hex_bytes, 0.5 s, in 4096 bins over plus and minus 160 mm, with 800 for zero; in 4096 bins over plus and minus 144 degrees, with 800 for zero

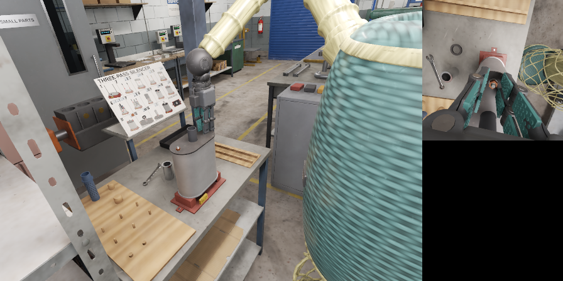R -49 367 762, 0 100 0, 71 0 -70, 24. Base. Camera 627, -4 49 87, 100 7 0

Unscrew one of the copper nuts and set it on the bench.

7FC8007FD7FE7FF605FFF800800800
